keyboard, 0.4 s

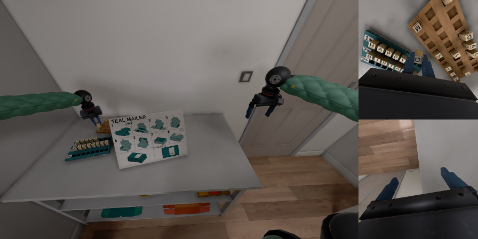R 431 395 523, 0 100 0, -99 0 -15, 110. L -581 560 643, 0 100 0, 84 0 55, 19. Base. Camera 1476, 0 63 78, 100 0 0

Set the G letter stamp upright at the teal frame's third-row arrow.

L> a14 s33 e17 x10
